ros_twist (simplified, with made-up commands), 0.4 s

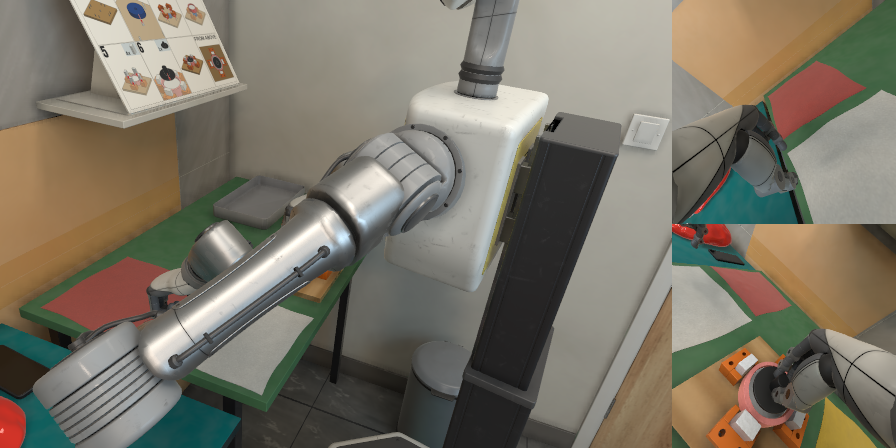R 439 -132 88, 0 0 -100, 91 41 0, 13, tips 16 35 134, 26 65 136, 6 63 135, -11 46 60. L 452 264 82, 0 -1 -100, -99 -16 0, 23, tips 14 -24 134, 16 -78 135, 7 -47 80, -11 -44 71. Base. Camera -118 771 696, 40 -79 -46, -86 -50 10

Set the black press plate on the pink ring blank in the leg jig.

right_twist: {linear: {x: -0.001, y: 0.000, z: -0.014}, angular: {x: 0.00, y: 0.00, z: 0.00}}
right_gripper: {position: 0.000}
right_thumb: {thumb_x: 0.000, thumb_y: 0.000, thumb_z: 0.000}
right_index: {index_x: 0.000, index_y: 0.000, index_z: 0.000}
right_middle: {middle_x: 0.000, middle_y: 0.000, middle_z: 0.000}
right_ring: {ring_x: 0.000, ring_y: 0.000, ring_z: 0.000}
left_twist: {linear: {x: 0.000, y: 0.000, z: 0.000}, angular: {x: 0.00, y: 0.00, z: 0.00}}
left_gripper: {position: 0.022}
left_thumb: {thumb_x: 0.000, thumb_y: 0.000, thumb_z: 0.000}
left_index: {index_x: 0.000, index_y: 0.000, index_z: 0.000}
left_middle: {middle_x: 0.000, middle_y: 0.000, middle_z: 0.000}
left_ring: {ring_x: 0.000, ring_y: 0.000, ring_z: 0.000}
cmd_vel: {linear: {x: 0.000, y: 0.000}, angular: {z: 0.000}}
